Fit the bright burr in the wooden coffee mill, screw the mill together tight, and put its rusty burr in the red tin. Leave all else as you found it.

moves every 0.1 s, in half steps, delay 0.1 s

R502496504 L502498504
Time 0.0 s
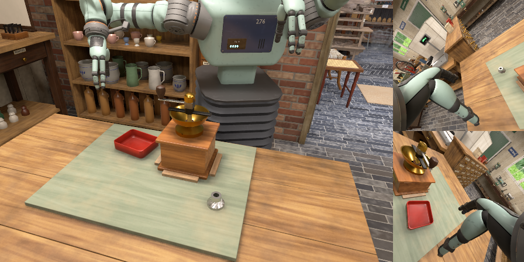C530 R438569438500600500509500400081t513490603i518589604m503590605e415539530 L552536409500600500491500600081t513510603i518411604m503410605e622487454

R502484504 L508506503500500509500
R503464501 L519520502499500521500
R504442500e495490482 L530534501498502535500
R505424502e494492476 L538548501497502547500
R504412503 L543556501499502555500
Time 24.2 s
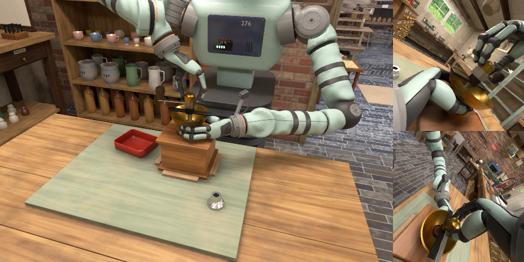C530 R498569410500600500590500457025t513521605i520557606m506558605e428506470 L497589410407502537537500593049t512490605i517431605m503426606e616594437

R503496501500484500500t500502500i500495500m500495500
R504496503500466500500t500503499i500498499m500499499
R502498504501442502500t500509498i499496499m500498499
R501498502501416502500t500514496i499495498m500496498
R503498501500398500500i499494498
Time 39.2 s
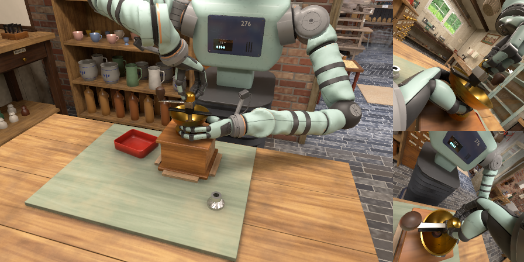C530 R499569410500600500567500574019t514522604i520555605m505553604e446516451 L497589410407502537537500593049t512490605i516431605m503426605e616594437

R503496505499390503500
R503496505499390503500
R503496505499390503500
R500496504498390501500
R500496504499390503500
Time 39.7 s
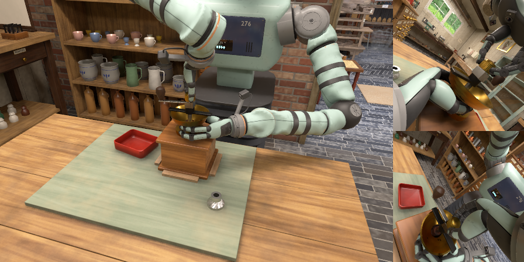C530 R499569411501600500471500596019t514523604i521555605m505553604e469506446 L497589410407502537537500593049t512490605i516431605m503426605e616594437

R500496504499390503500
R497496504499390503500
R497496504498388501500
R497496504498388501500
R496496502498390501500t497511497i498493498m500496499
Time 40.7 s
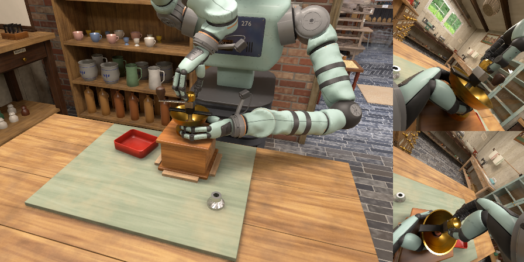C530 R498569411499600500431500427019t512523604i520555605m506554605e458487460 L497589410407502537537500593049t512490605i516431605m503426605e616594437

R498496501500392500500
R498496501500392500500
R500496500501394497500
R500496500501408497500
R500496500499428498500
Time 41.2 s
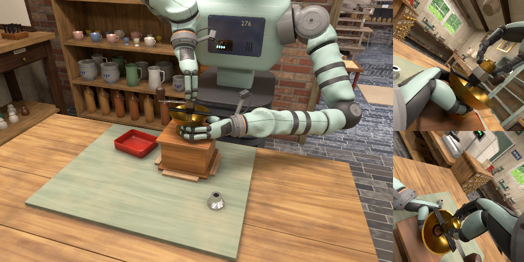C530 R498569410499600500523501403019t512523604i520555605m506554605e437493470 L497589410407502537537500593049t512490605i516431605m503426605e616594437

R500496500499460498500t501511497m500495498
hold
Rt501509498i499495499m500496499
Rt500507498i499496499m500497499
Rt500505499i499497499m500498499
R501496502500506500500t500502500i500499500m500499500
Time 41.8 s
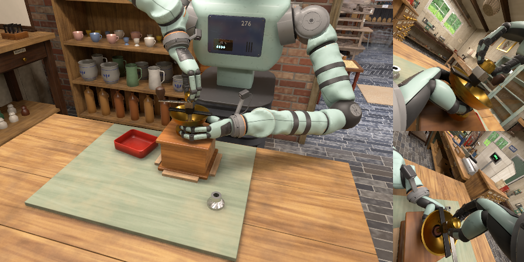C530 R498569410500600500540500408020t513522604i520555605m506554605e434495472 L497589410407502537537500593049t512490605i516431605m503426605e616594437

R502496504500516500500t500501500i500501500m500501500
R502498504500536500500t500499500i500501500m500501500
R502498504500560500500t500499500i500502500m500502500
R502498504500584500500t500498500i500502500m500502500
R502496504498602501500t501498500i500502500m500503500
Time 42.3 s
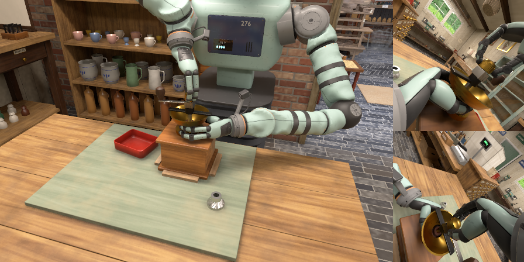C530 R498569410500600501505501400024t512520604i520557605m506556605e441492468 L497589410407502537537500593049t512490605i516431605m503426605e616594437

R502496504498608501500
R502498504499610503500i500502500m500503500
R500498504501610502500
R500496504500610500500
R500496504498610501500
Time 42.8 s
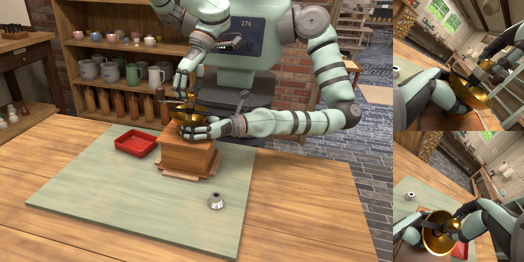C530 R498569410500600500417500444029t513519604i520560605m506560605e463489457 L497589410407502537537500593049t512490605i516431605m503426605e616594437

R502498504501610502500
R502498504500608500500
R502498504500608500500
R500498504500608500500
R502498504500608500500
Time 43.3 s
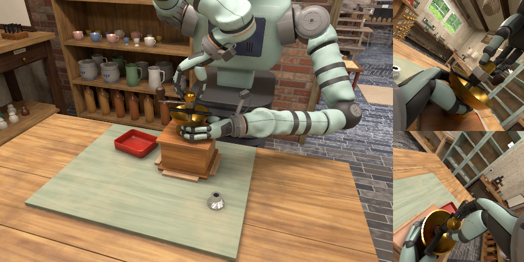C530 R499569411500600500411500545029t513519604i520560605m506560605e474497449 L497589410407502537537500593049t512490605i516431605m503426605e616594437

R501498502500608500500
R499498503500606500500
R499498503498606501500
R499498503498608501500
R497498504499608498500
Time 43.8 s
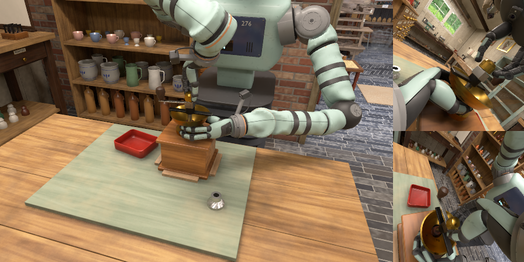C530 R499569410499600500493500600029t513519604i520560605m506560605e464509446 L497589410407502537537500593049t512490605i516431605m503426605e616594437

R496498502499608498500
R498498501500608500500
R499498503497610499500
R499496503497610499500
R499496503497610499500
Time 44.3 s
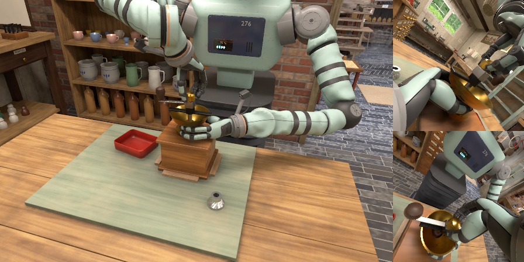C530 R499569410499600500583501556029t513519604i520560605m506560605e439517456 L497589410407502537537500593049t512490605i516431605m503426605e616594437

R499496503497608499500
R501496502497606499500
R502496504496592497500e467466546
R502496504496570497500
R502494504499538498500
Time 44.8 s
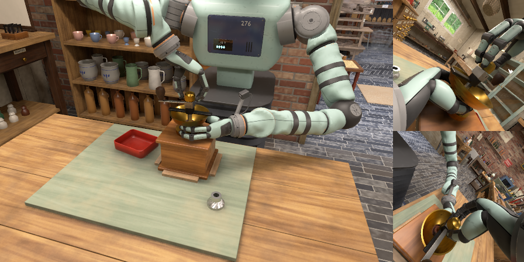C530 R498569410499600500594501465029t513519604i520560605m506560605e427510469 L497588410407502537537500593049t512490605i516431605m503426605e616593437

R504496503499512498500
hold
R501498502500500500500
Rt500503500i500498500m500497500
R502498504501498502500t500505500i500495500m500495500
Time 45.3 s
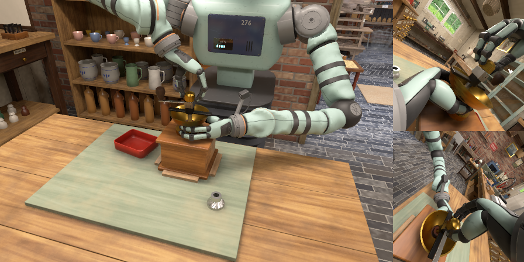C530 R498569410500600500589500455029t513519604i520560605m506560605e427510470 L497589410407502537537500593049t512490605i516431605m503426605e616593437

R502498504499494503500m500495500
R501498502498490501500t500499500i500495500m500495500
R501498502500486500500t500502500i500499500m500499500
R501498502500466500500t500508498i500498499m499498498
R502498504500440500500t501513497i499496499m499496498
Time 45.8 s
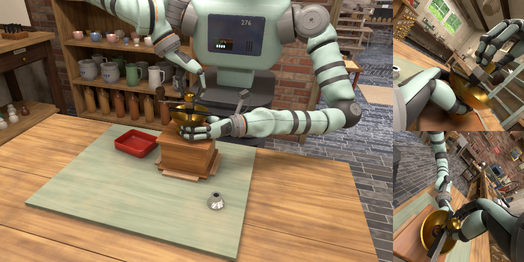C530 R498569410499600500594501465022t513520605i520555605m506555605e428512468 L497589410407502537537500593049t512490605i516431605m503426605e616593437

R502498504500416500500t500510498i499497499m500497499
R504496503500400500500t500510498i499495499m500496499
R505496502500392500500t500510497i500494498
R505496504501390502500t500512497i500493498m500495498
R505496504501390502500
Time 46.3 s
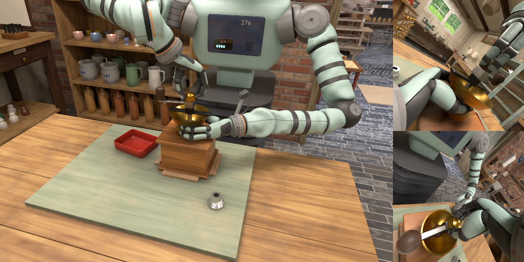C530 R498569410500600500592500540020t513523604i520555605m505554605e437517457 L497589410407502537537500593049t512490605i516431605m503426605e616593437

R505496504500390500500
R503496505498390501500
R501496506499390503500
R501496506499390503500
R501496506499390503500
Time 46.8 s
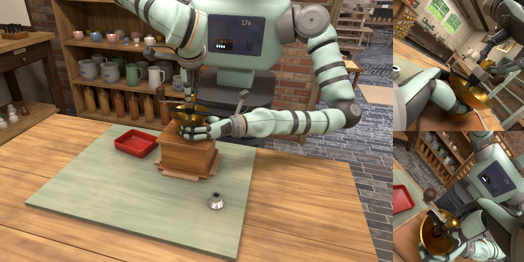C530 R499569411501600500501500600019t514523604i520555605m505554604e465508446 L497589410407502537537500593049t512490605i516431605m503426605e616593437

R498496505499390503500
R497496504499390503500
R497496504498390501500
R497496504498388501500
R496496502498388501500
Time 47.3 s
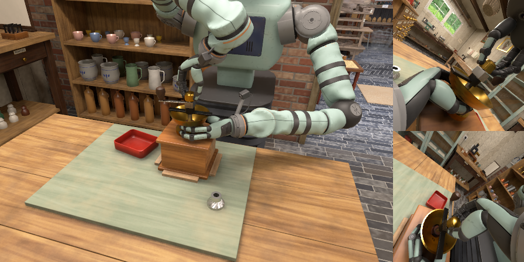C530 R499569411500600501415500552019t514523604i521556605m505554604e474496450 L497589410407502537537500593049t512490605i516431605m503426605e616593437

R496496502498390501500t498512497i498492498m500496499
R496496502498390501500
R498496501500390500500
R498496501500392500500
R498496501500392500500
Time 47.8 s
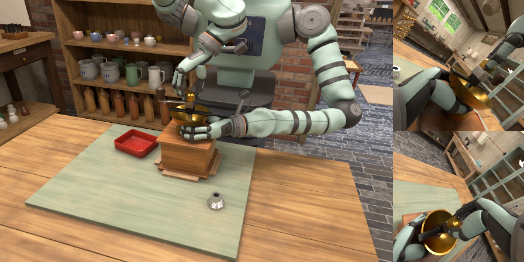C530 R498569411499600500413500451019t512523604i520555605m505554605e463488458 L497589410407502537537500593049t512490605i516431605m503426605e616593437

R498496501500392500500
R498498501501392497500
R498496501501392497500
R498494501500396500500t503512496
R500492500499410498500
